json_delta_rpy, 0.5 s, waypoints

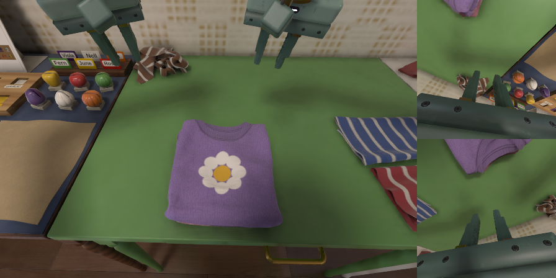R 578 -108 987, 34 -1 -94, 24 97 8, 27. L 577 149 993, 35 -1 -94, -24 97 -10, 27. Base. Head 0 50. Camera 244 1 1160, 64 0 -77, 0 -100 0

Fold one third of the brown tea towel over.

{"right": {"position": {"x": 1.6, "y": -0.1, "z": -0.6}, "rotation": {"roll": 0.1, "pitch": -0.1, "yaw": 0.0}}, "left": {"position": {"x": 0.8, "y": 0.2, "z": -1.3}, "rotation": {"roll": 0.0, "pitch": 0.0, "yaw": 0.3}}, "base": {"forward": 0.1, "left": 50.6, "turn_left": 0.0}}
